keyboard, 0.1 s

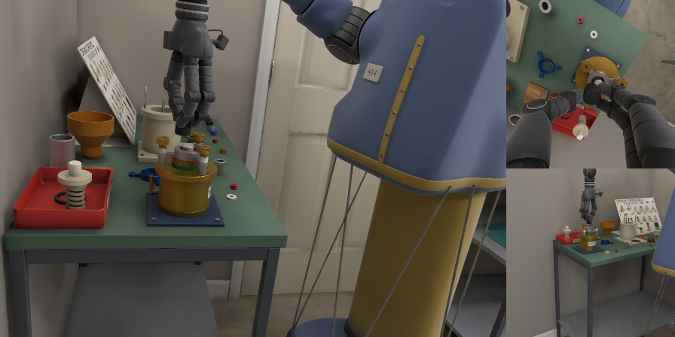R -112 198 840, -1 100 1, 59 1 -80, 20, tips 0 -22 176, 15 20 178, -15 20 178. Camera 400, 4 33 94, 99 -13 0

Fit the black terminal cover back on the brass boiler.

> d3 f3 s2 q2 x15
